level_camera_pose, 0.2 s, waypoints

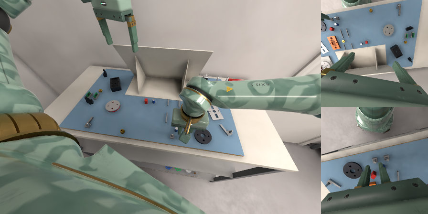R 94 399 185, 1 100 -1, -99 1 15, 24. L -138 161 409, 0 100 0, -87 0 50, 110. Base. Head 30 52. Camera 473, 0 79 62, 100 0 0
R524600296501600499401501515024 L466540352500600500413500550110 B500500500 E500500

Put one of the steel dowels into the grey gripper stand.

R523601296501600500401501515024
